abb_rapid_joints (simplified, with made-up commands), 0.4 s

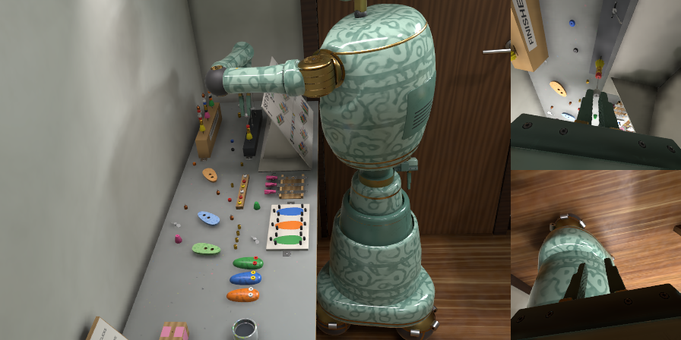R joints 6 36 -79 45 -81 27 -156, 52 -325 470, -23 30 -93, -80 -60 1, 30. L joints 91 26 -94 92 139 -134 62, 448 166 960, -22 31 -92, -82 -58 0, 11. Torso joints 340. Base. Camera -776 1351 1866, 59 -58 -56, -75 -66 -11
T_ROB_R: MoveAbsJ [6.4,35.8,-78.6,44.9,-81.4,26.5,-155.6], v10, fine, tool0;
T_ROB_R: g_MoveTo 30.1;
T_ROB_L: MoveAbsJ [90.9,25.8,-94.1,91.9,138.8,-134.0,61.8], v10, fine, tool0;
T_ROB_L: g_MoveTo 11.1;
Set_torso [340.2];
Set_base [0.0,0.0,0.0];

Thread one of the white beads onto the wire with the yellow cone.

T_ROB_R: MoveAbsJ [6.4,35.6,-78.5,44.6,-81.3,26.7,-156.0], v10, fine, tool0;
T_ROB_L: MoveAbsJ [88.3,25.7,-93.3,91.3,136.1,-133.5,61.1], v30, fine, tool0;
T_ROB_L: g_MoveTo 0.0;
Set_base [0.2,-0.1,0.0];
